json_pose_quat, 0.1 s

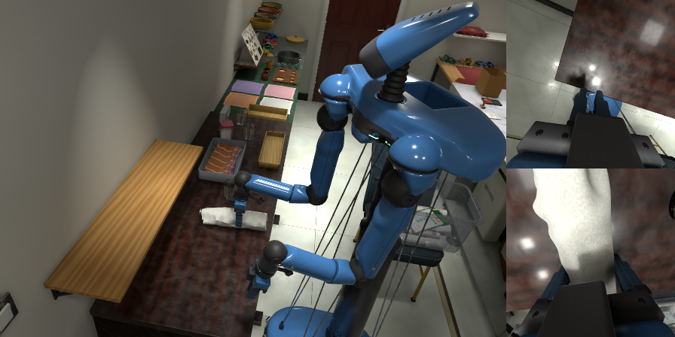R 359 -363 39, -1 -1 -100, -43 -90 1, 78. L 463 114 141, 24 -13 -96, -31 -95 5, 17. Base. Camera 790 891 1247, -29 -77 -57, -95 30 7
{"right": {"position": [0.359, -0.363, 0.039], "rotation": [0.004, 0.975, -0.221, -0.003], "gripper": 0.078}, "left": {"position": [0.463, 0.114, 0.141], "rotation": [0.045, 0.979, -0.153, 0.128], "gripper": 0.017}, "base": [0.000, 0.000, 0.000]}

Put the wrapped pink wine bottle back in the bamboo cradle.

{"right": {"rotation": [0.003, 0.975, -0.221, -0.002], "gripper": 0.068}}
